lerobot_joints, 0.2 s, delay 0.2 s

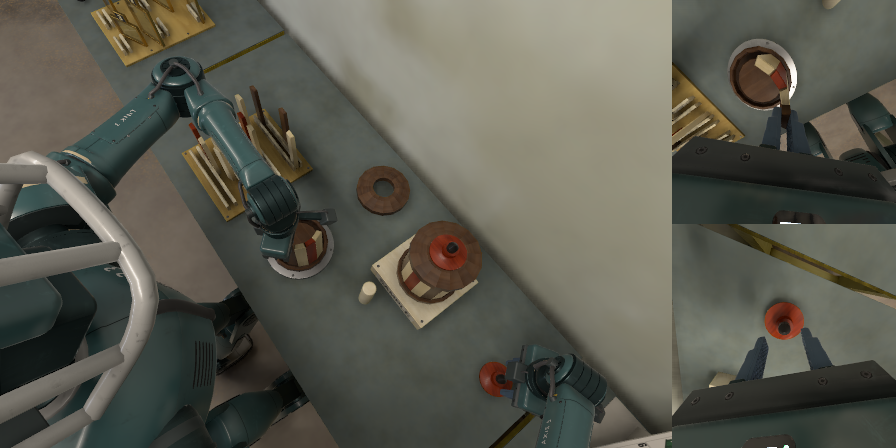R joints 95 46 -124 65 -72 65 -109, 548 -392 74, 0 0 -100, -84 -54 0, 47. L joints 79 32 -84 125 -97 96 47, 328 78 164, 0 1 -100, -71 -71 -1, 9. Torso joints 340. Base. Camera 256 -169 871, 24 30 -93, 81 -58 2
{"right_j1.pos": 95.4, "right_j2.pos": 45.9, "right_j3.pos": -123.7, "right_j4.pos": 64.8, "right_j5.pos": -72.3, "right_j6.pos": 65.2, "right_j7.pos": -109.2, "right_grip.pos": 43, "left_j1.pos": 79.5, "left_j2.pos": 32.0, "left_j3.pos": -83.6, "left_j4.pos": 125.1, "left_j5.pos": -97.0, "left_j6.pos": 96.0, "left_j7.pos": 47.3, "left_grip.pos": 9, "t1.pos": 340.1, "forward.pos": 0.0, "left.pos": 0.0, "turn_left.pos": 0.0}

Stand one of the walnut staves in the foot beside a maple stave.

{"right_j1.pos": 95.4, "right_j2.pos": 45.9, "right_j3.pos": -123.7, "right_j4.pos": 64.8, "right_j5.pos": -72.3, "right_j6.pos": 65.2, "right_j7.pos": -109.2, "right_grip.pos": 43, "left_j1.pos": 77.4, "left_j2.pos": 32.1, "left_j3.pos": -85.4, "left_j4.pos": 124.6, "left_j5.pos": -100.2, "left_j6.pos": 94.4, "left_j7.pos": 46.6, "left_grip.pos": 0, "t1.pos": 340.1, "forward.pos": 0.0, "left.pos": 0.0, "turn_left.pos": 0.0}
